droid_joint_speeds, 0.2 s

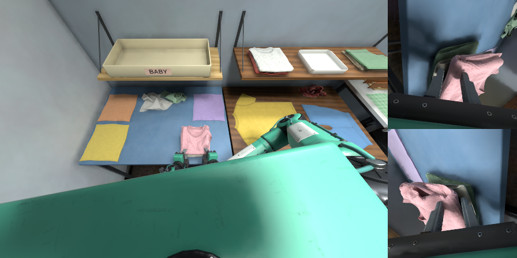R joints 46 35 -123 117 -26 -85 42, 369 -131 59, 78 8 -62, -62 22 -75, 32. L joints -4 23 -59 110 -29 -48 -24, 384 -10 60, 71 -36 -61, 65 -1 76, 31. Torso joints 793. Base. Camera 117 -13 807, 49 -9 -87, -18 -98 0

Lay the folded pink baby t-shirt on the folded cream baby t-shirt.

[0.00, 0.00, 0.00, 0.01, 0.00, -0.01, 0.00, 0.71, 0.00, 0.00, 0.00, 0.00, 0.00, 0.00, 0.00, 0.71, 0.000, 0.000, 0.000, 0.00]
